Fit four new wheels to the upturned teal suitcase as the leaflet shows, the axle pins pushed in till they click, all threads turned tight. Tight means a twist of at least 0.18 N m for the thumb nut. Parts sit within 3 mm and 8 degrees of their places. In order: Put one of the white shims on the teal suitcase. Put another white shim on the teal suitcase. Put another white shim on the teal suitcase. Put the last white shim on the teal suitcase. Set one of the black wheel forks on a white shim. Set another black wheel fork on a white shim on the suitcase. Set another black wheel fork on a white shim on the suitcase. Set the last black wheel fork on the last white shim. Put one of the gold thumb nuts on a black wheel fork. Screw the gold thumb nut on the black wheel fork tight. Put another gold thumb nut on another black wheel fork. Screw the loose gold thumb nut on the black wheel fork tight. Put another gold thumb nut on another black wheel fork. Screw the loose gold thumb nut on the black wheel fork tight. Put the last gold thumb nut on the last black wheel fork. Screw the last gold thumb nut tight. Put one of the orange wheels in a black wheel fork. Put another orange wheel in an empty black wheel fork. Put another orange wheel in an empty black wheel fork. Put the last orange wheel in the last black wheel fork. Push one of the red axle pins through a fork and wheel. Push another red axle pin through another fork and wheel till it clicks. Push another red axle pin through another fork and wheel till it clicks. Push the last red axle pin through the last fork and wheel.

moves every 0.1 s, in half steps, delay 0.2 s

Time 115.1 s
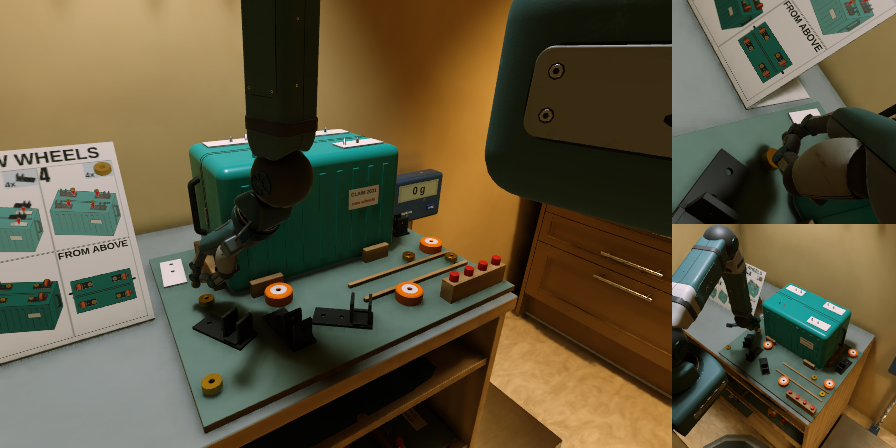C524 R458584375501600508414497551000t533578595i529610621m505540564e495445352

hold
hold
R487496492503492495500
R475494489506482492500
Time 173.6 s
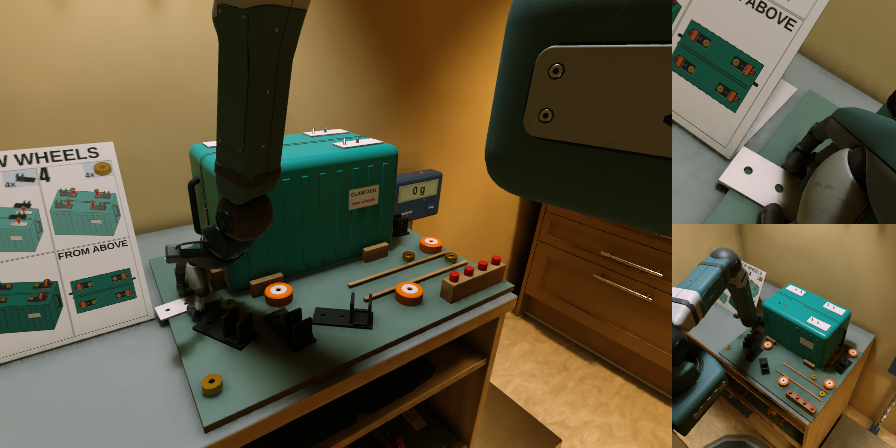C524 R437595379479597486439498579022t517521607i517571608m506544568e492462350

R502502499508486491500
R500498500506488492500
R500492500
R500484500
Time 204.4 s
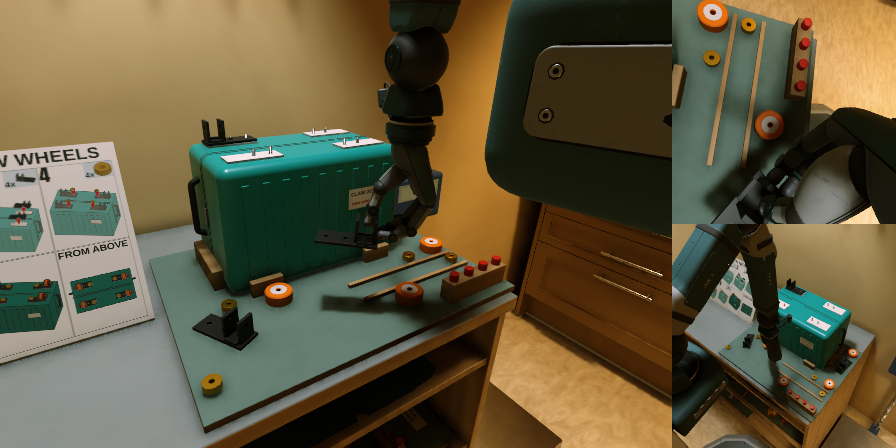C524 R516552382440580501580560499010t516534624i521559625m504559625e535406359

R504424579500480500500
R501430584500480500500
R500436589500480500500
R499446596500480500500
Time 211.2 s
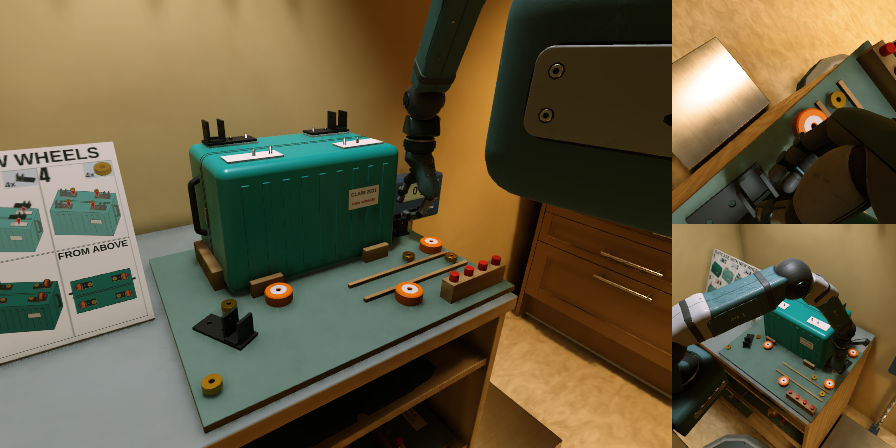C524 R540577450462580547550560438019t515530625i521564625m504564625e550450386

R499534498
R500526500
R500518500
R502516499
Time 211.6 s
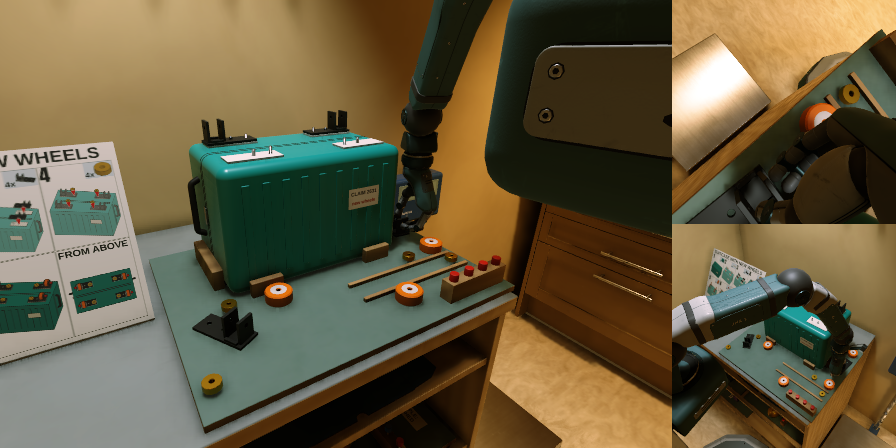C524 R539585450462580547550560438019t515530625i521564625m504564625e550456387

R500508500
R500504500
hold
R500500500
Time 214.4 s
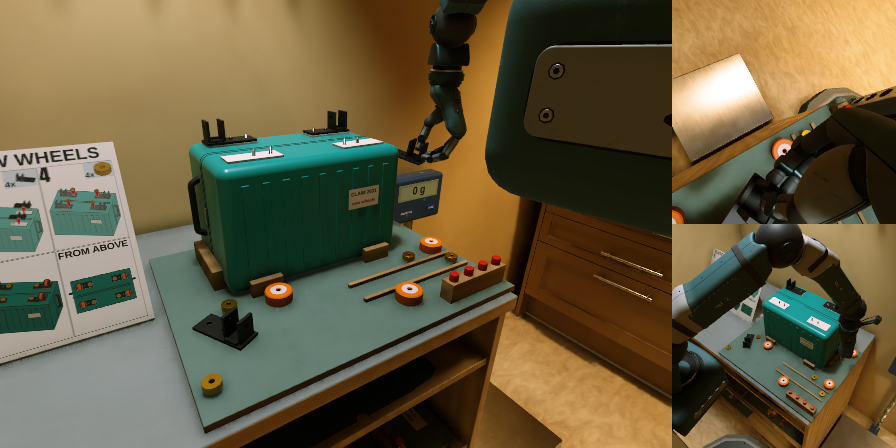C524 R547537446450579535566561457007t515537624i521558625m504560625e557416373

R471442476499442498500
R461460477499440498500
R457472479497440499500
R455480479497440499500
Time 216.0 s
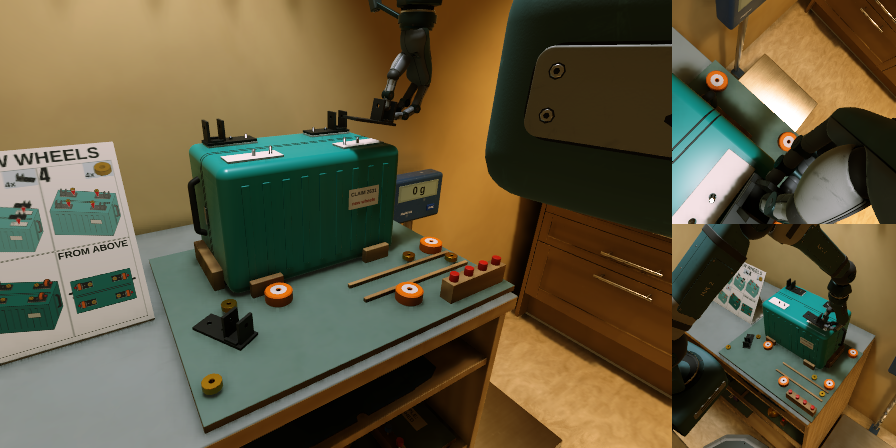C524 R524521433448580470569560540007t515537624i521558625m504560625e549408366

R489526516
R498516501500502500500
R501512497
R500512500
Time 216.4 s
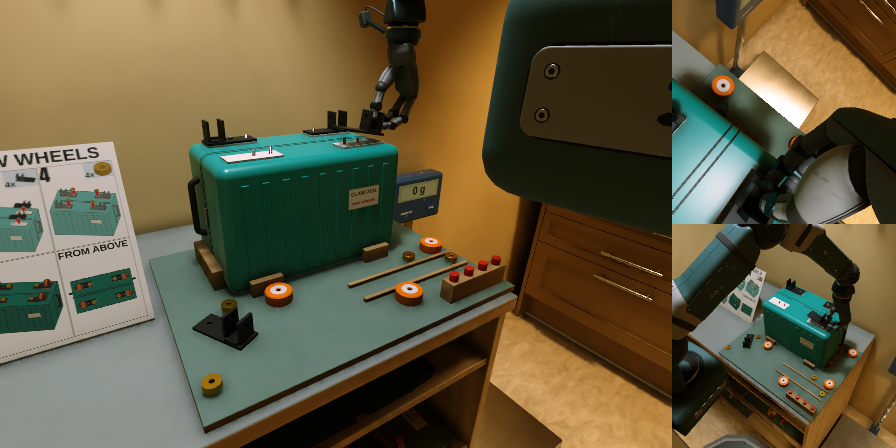C524 R520526438447580470571561536007t515537624i521558625m504560625e546414370

R501512502
R500506500
hold
hold
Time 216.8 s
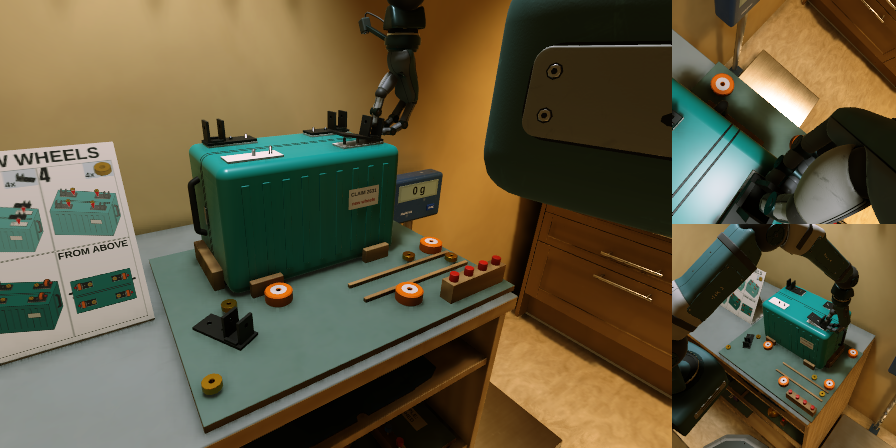C524 R521529438447580471571561536007t515537624i521558625m504560625e546416371

hold
hold
R500500500t500501500
Rt500498500i500502500m500502500
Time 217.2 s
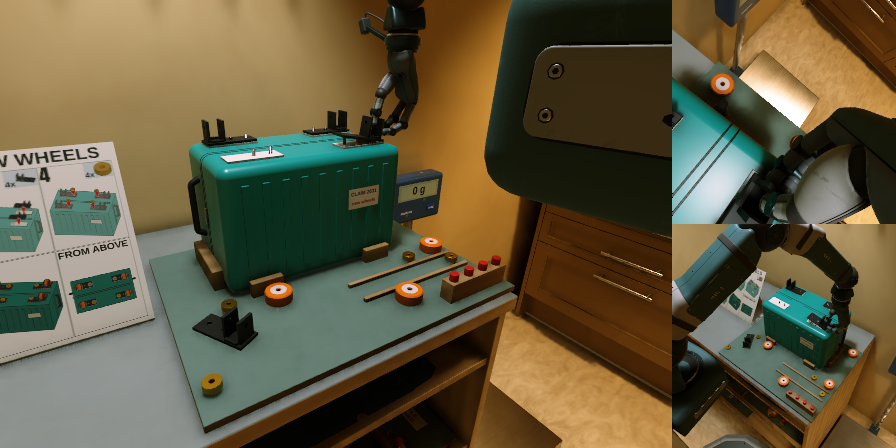C524 R520529438447580471571561536007t515537624i521558625m504560625e546415371

Rt500495500i500505500m500505500
hold
Rm500502500
hold
hold
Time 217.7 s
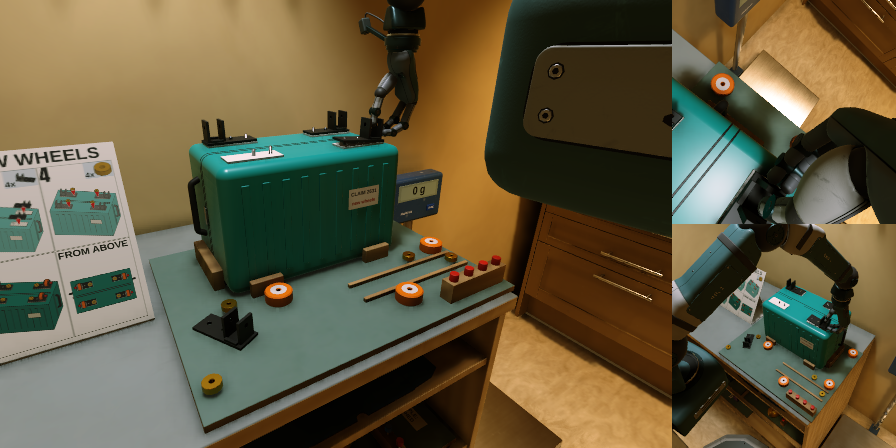C524 R520529438447580471571561536016t515532624i521562625m504564625e546416371

hold
hold
R501458496500502500500
R500420487500508500500
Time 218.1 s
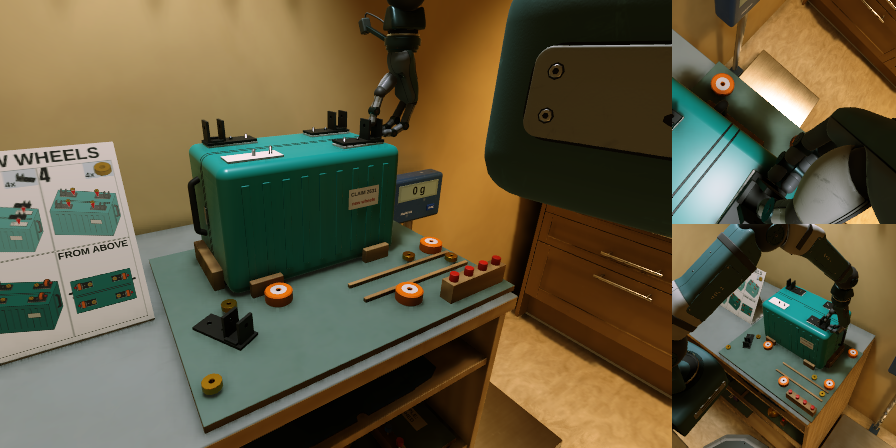C524 R520529438447580471571561536017t515531624i521563625m504564625e546416371

R488424460502520499500i500501500
R474460431500530500500t500499500m500501500
R461494416500532500500t500498500
R452518413500532500500
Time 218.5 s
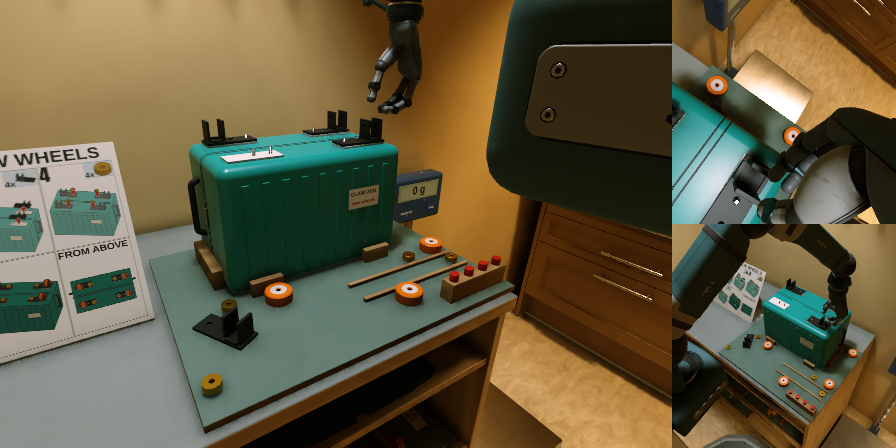C524 R518516430444580479575560527017t515532624i521563625m504564625e546404361

R448536416500528500500
R449544418500526500500
R448548421500524500500
R447550423500520500500
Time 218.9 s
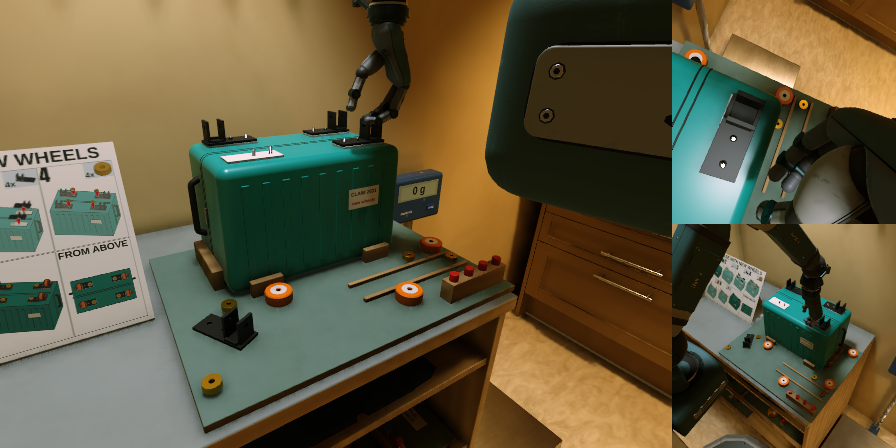C524 R508522412440580492579560511020t515530624i521564625m504565625e541399354

R447552423500518500500
R447554425500518500500
R447554425500518500500
R448556427500516500500
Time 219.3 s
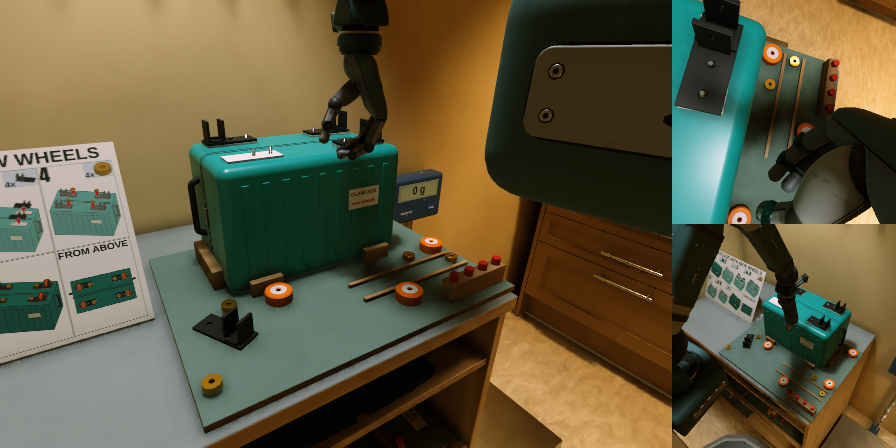C524 R496533396440580501580560499020t515530624i521564625m504565625e532401351

R448556429500514500500
R448558429500514500500
R448560429500514500500
R449562431500512500500
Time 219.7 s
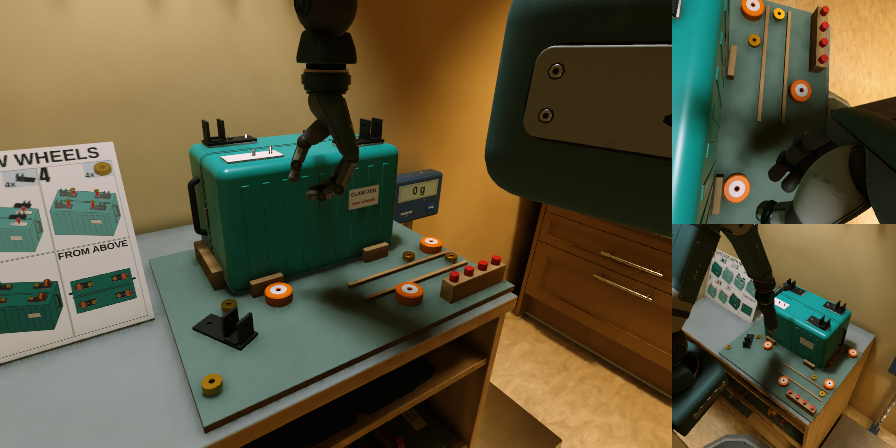C524 R485545381440580508579560490020t515530624i521564625m504565625e520406348

R450564433500512500500
R452566432500512500500
R455568437500512500500
R459572446500510500500
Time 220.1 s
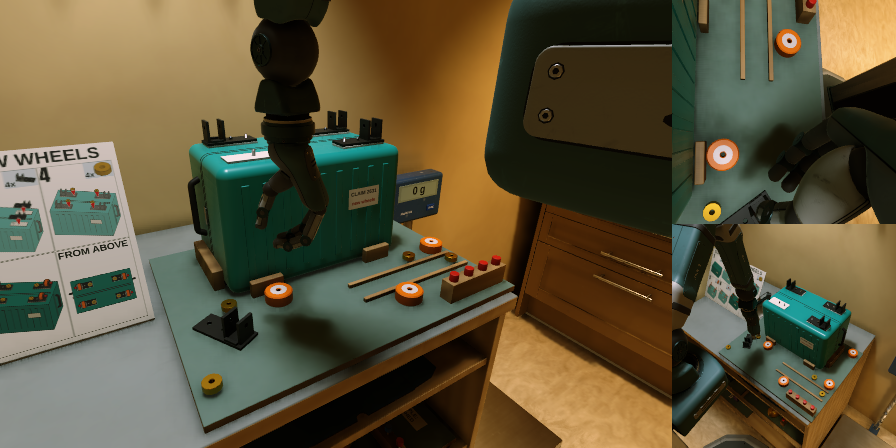C524 R475559367441580513578560483020t515530624i521564625m504565625e506416344

R469570460500506500500
R483562474500504500500
R494538487
R499514496
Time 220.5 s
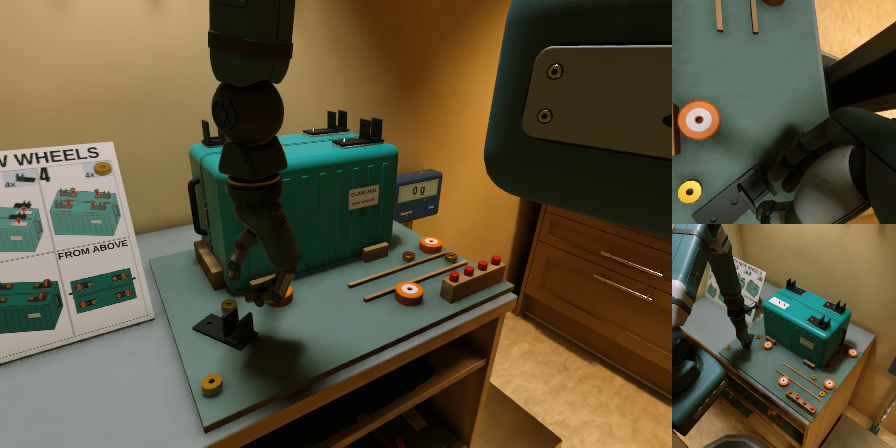C524 R468573358442580516577560478020t515530624i521564625m504565625e495429341

hold
hold
hold
R500516500
R502532499
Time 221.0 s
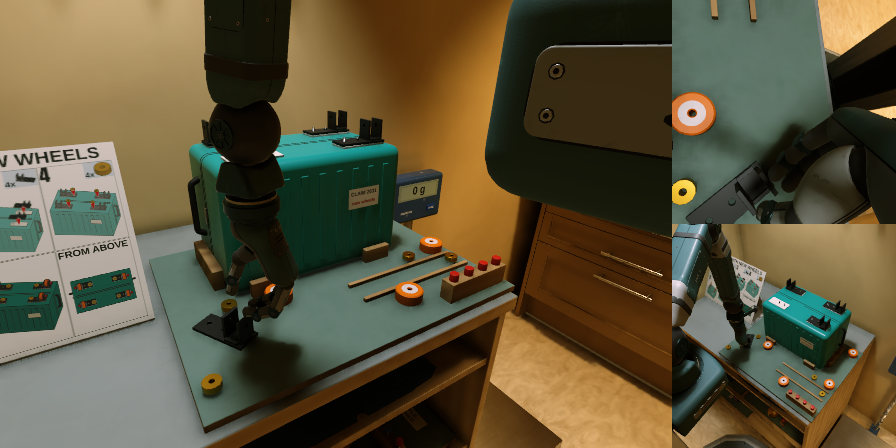C524 R468575357442580517577560478020t515530624i521564625m504565625e494430341

R502540499
R502538499500498500500
R502532499
R501524502
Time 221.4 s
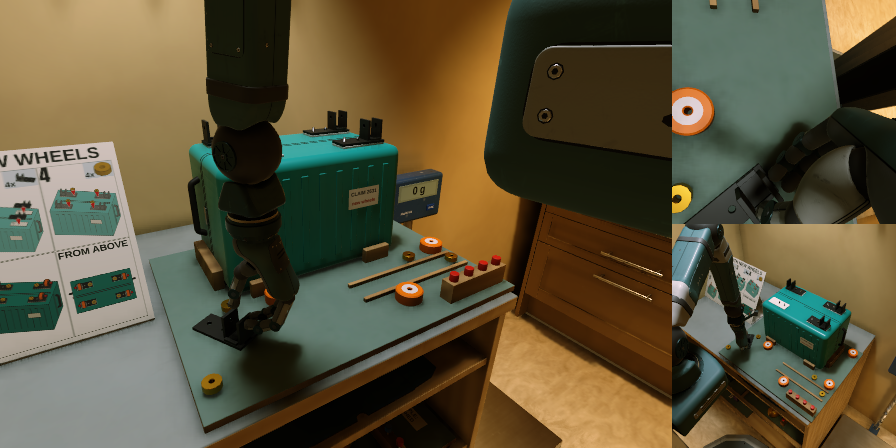C524 R468582357442580516577560479020t515530624i521564625m504565625e492437342

R501520502
R500516500
R500510500
hold
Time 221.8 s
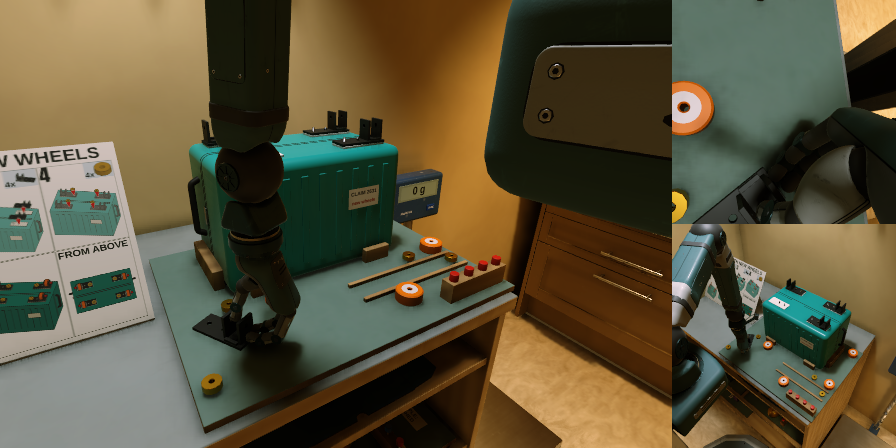C524 R468587357442580516577560479020t515530624i521564625m504565625e491441343

R500500500
hold
Rt500504500i500496500m500495500
hold
Ri500496500
Ri500499500m500499500
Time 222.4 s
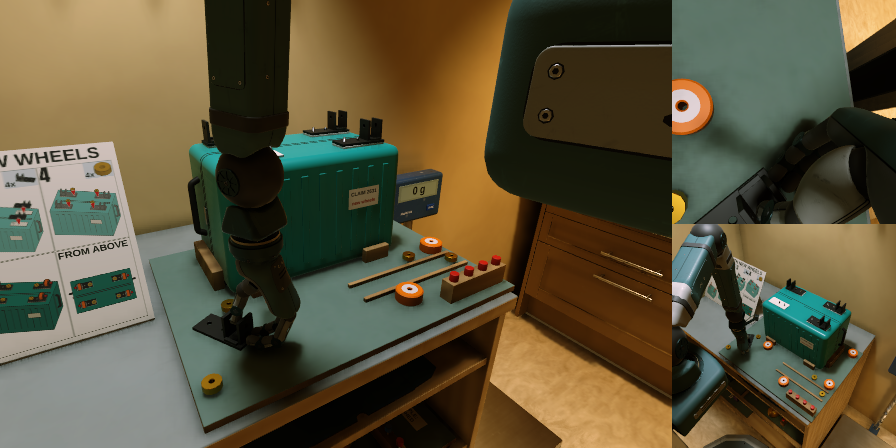C524 R468587357442580516577560479016t515531624i521562625m504562625e491442343

hold
hold
R500488500t500502500i499498500m500499500
R500476500
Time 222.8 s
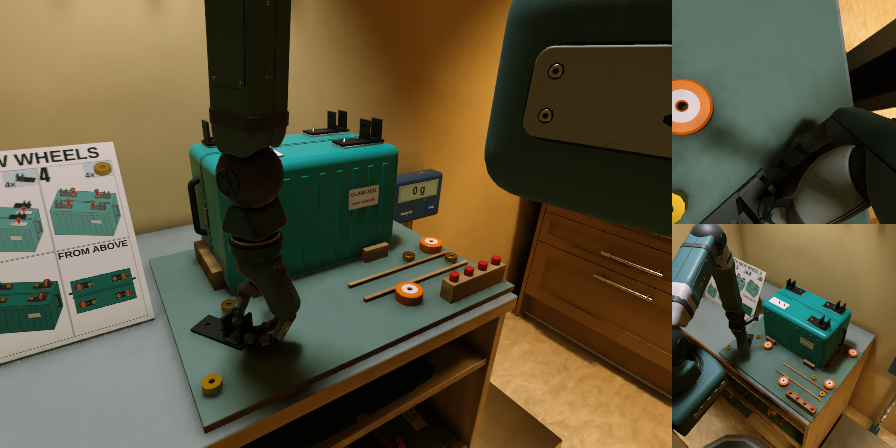C524 R468587357442580516577560479013t515533624i522561626m504560625e491442343

R500466500
R500458500t500502500i500497499m500499500
R501444502500494500500m500499500
R500430506500484500500m500499500
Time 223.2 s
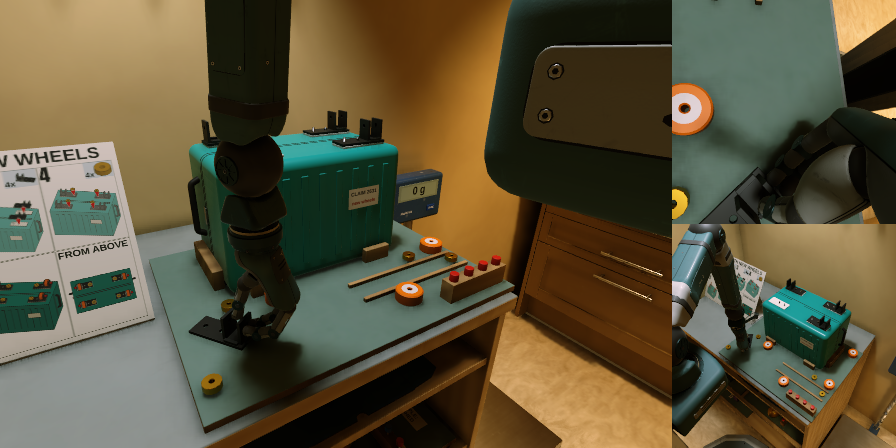C524 R468582357442580516577560479010t515534624i521559626m504559625e493436342

R500422513500472500500i500501500
R498418518500460500500
R495420523500448500500
R494424527500442500500
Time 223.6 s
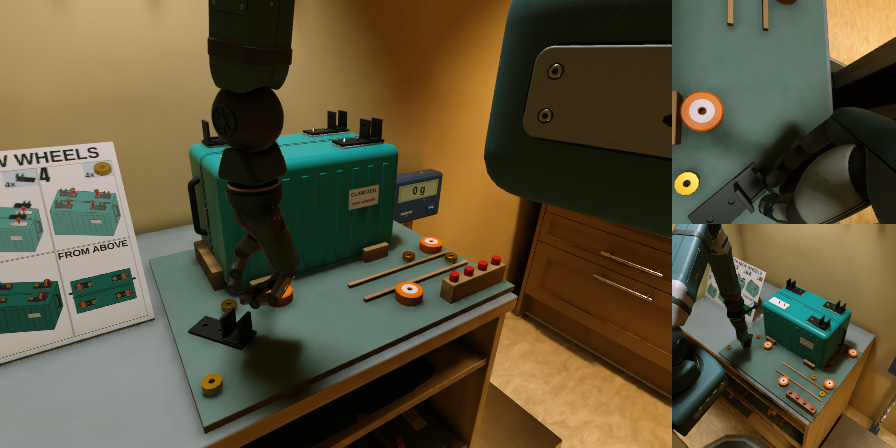C524 R468567359440580507579560490008t515535624i521558625m504558625e499422341

R494430527500440500500
R494438527500440500500
R492444526500438500500
R492446526500438500500
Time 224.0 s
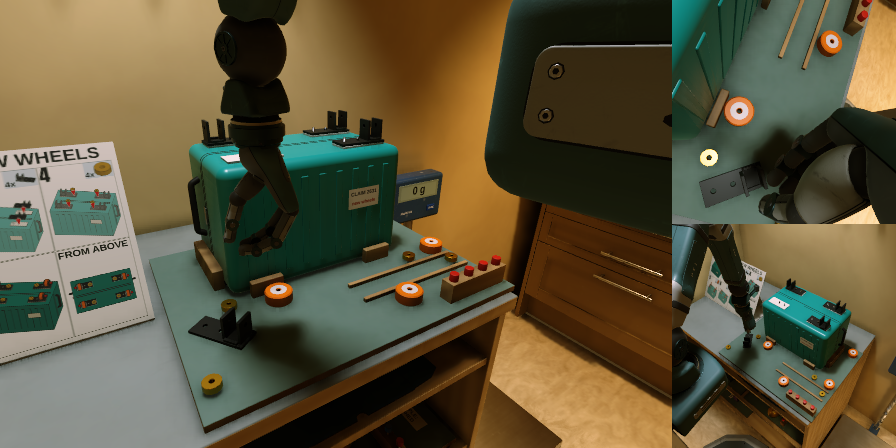C524 R467551363442580483576560523008t515535624i521558625m504558625e508411341

R490450527500438500500
R490454527500438500500
R490458527500438500500
R488462527501438502500
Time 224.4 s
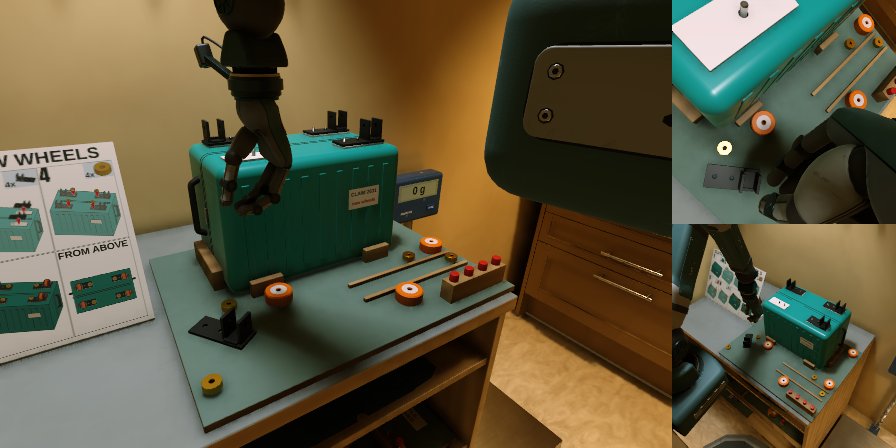C524 R466540368456580459558560554008t515535624i521558625m504558625e513407342

R487466525501438502500
R486468526500438500500
R486472526500438500500
R486476528500438500500
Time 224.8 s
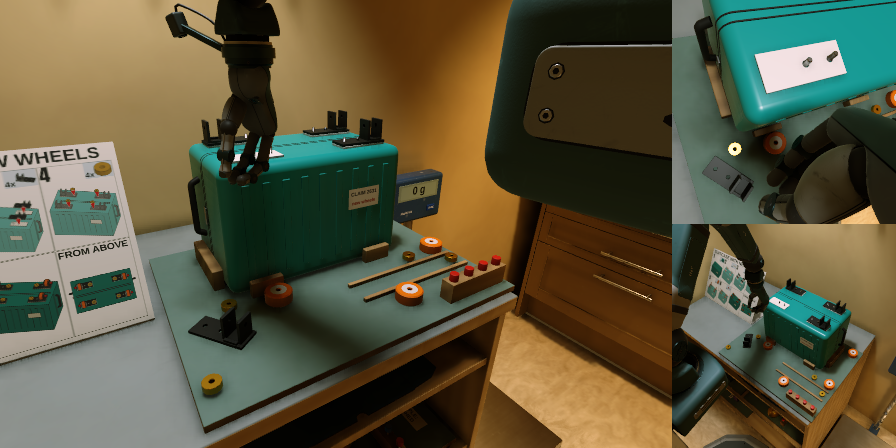C524 R464532373478580444529560575008t515535624i521558625m504558625e515406343

R484480527500440500500
R484482527500440500500
R484484527500438500500
R484486527500438500500
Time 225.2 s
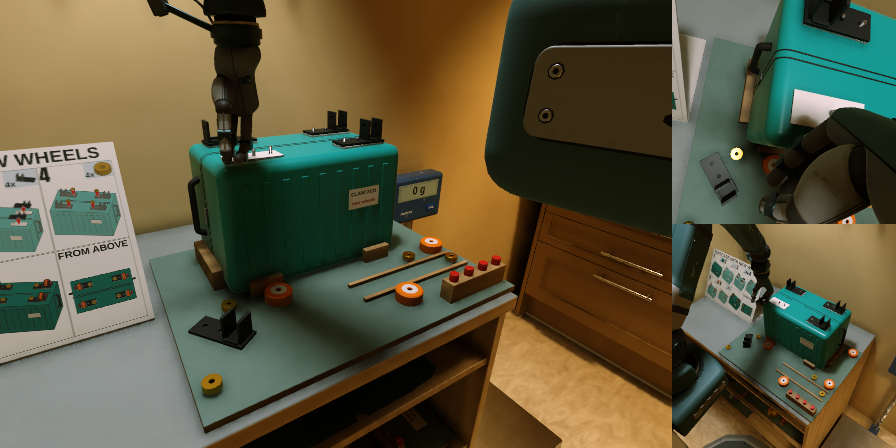C524 R462527378504580440494560580008t515535624i521558625m504558625e514408345

R483488525500438500500
R483490525500438500500
R483490525500438500500
R483492525500438500500
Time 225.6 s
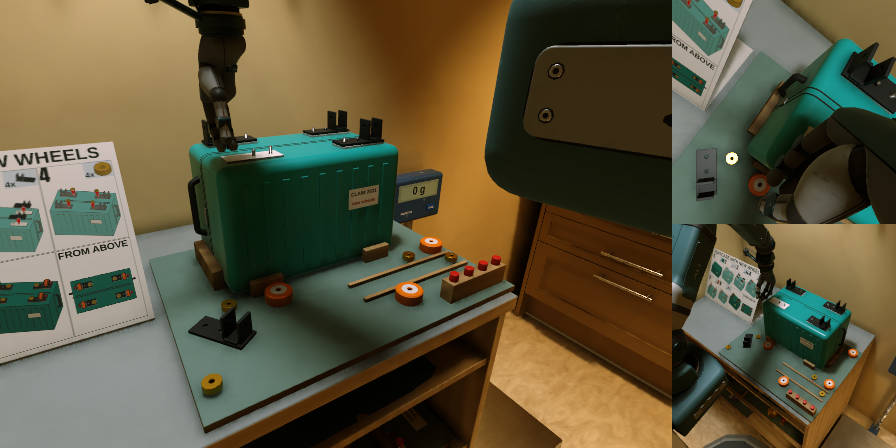C524 R459525384530580448459560569008t515535624i521558625m504558625e512412347

R484492522500438500500
R484494522500440500500
R484494522500440500500
R487494523500438500500
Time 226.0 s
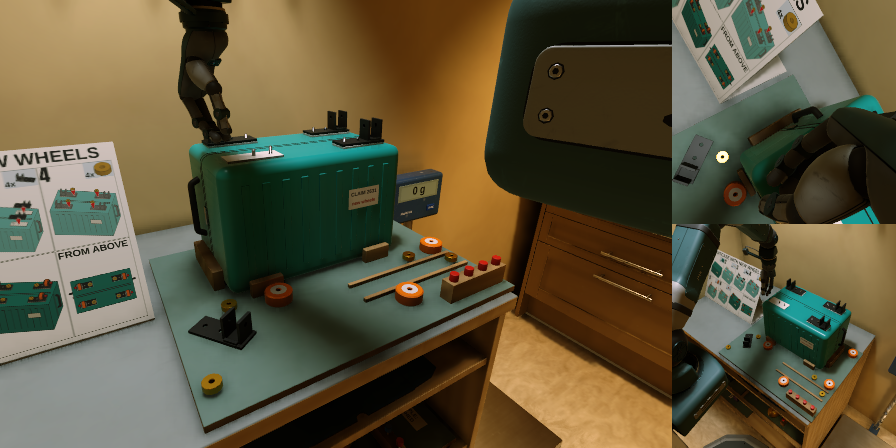C524 R457523390550580467433560544008t515535624i521558625m504558625e509417349

R487494523500438500500
R488494521500438500500
R488496521500438500500
R489496523500440500500
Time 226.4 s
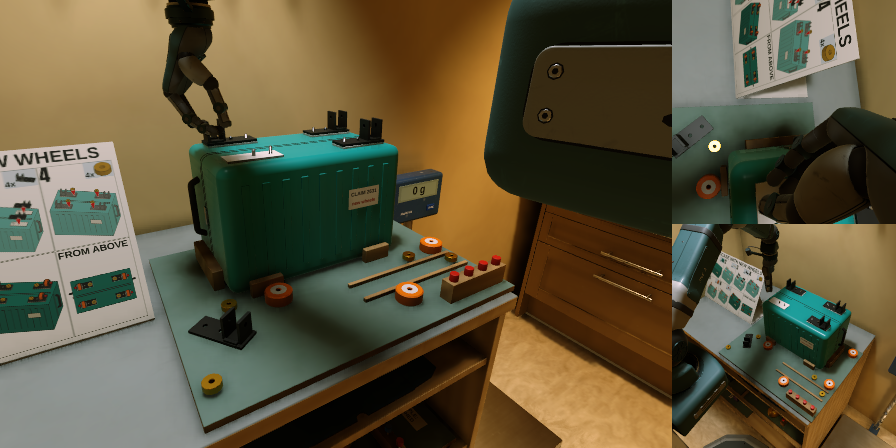C524 R454521395560580492421560511008t515535624i521558625m504558625e506422350

R489496523500442500500
R492496520500444500500
R493496517500450500500
R494496515500460500500
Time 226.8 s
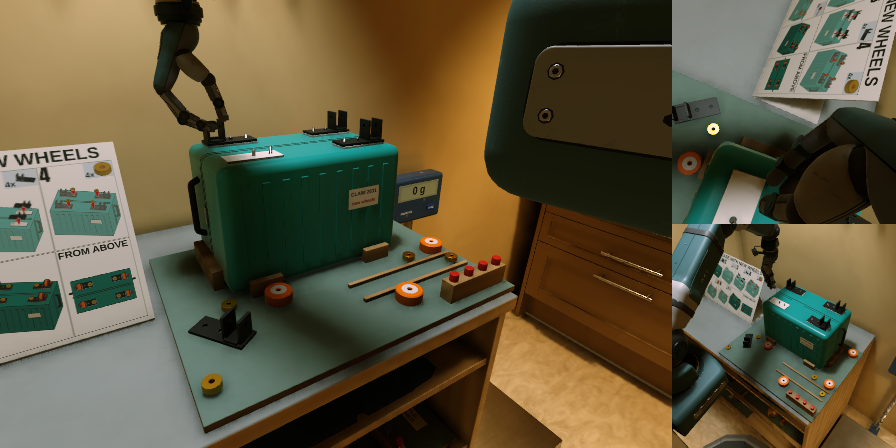C524 R451521401558580518424560477008t515535624i521558625m504558625e504425351

R496498508500478500500
R499500503500492500500
hold
hold
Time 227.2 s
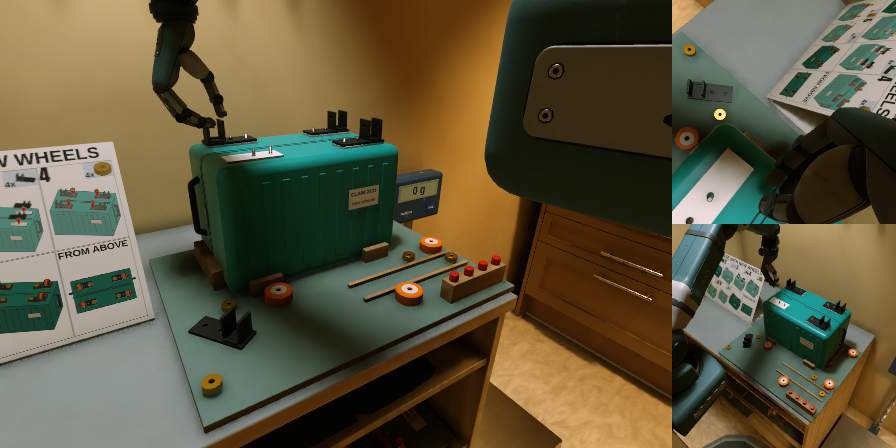C524 R450520404552580531431560459008t515535624i521558625m504558625e504426351

Rt500505500i500496500m500495500
hold
Rm500495500
Rt500504500i500496500m500496500
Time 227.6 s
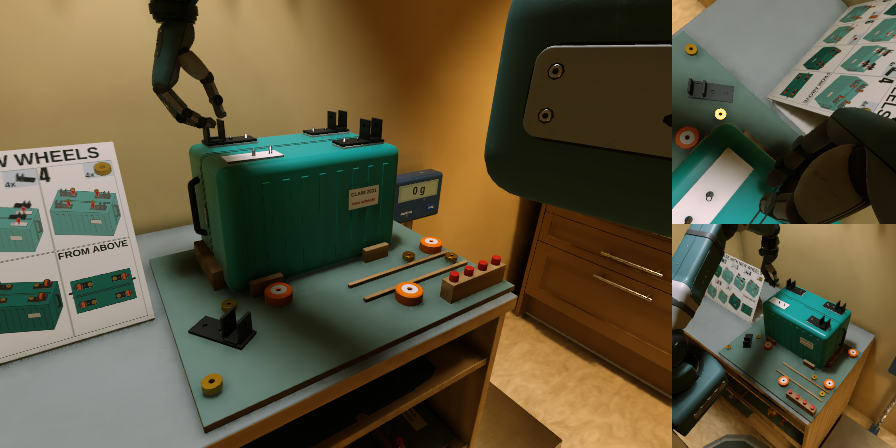C524 R450520404552580531431560459002t515539624i521556625m504555625e504426351

Rt500504500i500496500
Ri500496500
Rt500504498i500498499m500498499
Rt500505498i500497499
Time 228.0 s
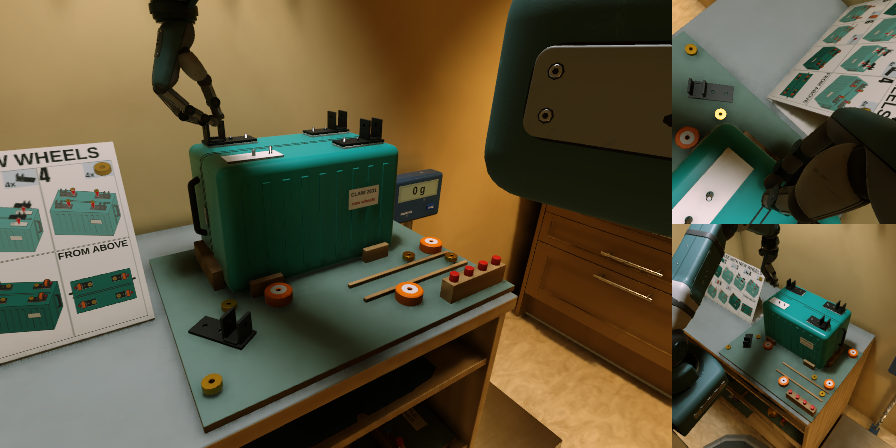C524 R450520404552580531431560459000t515542625i521553626m504551625e504426351

hold
hold
Rm500499500
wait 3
R503492495500512500500
R505488490500526500500t500501500i500500499m500502500
R508492485500538500500t500493500i500506500m500509500
R509502482501548502500t500488500i500511500m500513500
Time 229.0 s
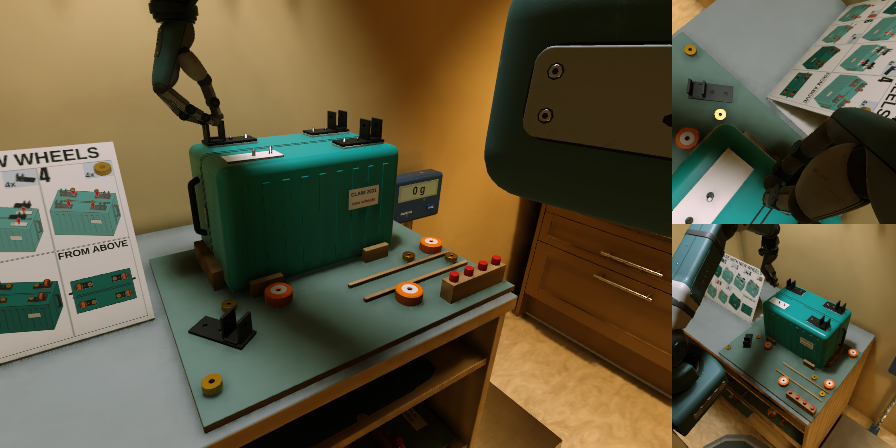C524 R450519403553580528429560463000t515542624i521553626m504550625e504425351

R510506480501556502500t500488500i500510500m500512500
R511506477500560500500
R513506477500562500500
R513506477500562500500
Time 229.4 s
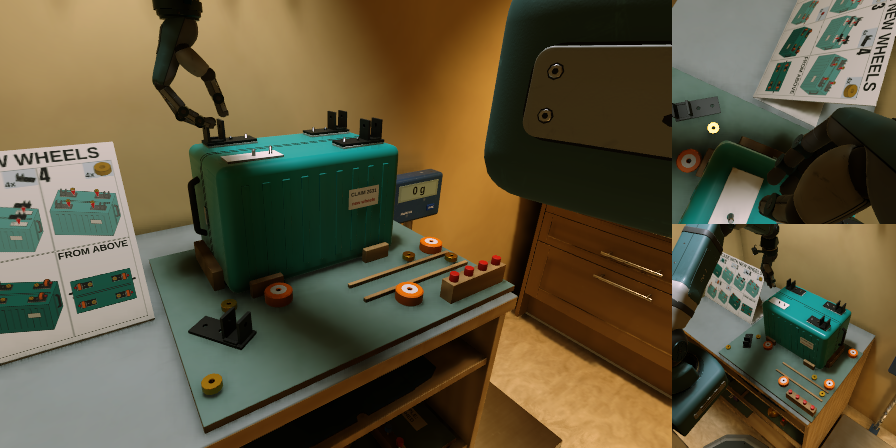C524 R452520398559580507420560491016t515531624i521563625m504563625e506422350

R513508477500562500500
R514506478500562500500
R516506478501562502500
R515508476501562502500
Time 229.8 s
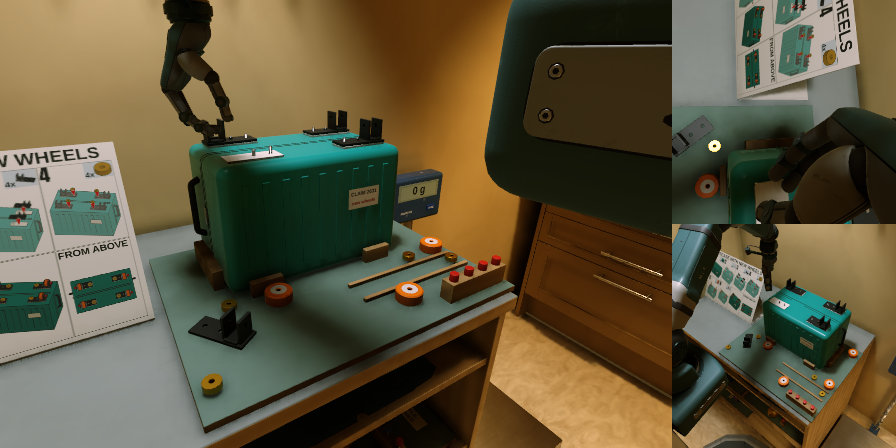C524 R455521392556580481424560527020t515529624i521564625m504564625e508418349

R515508476500562500500
R515508476500562500500
R515510476500562500500
R517510475500562500500
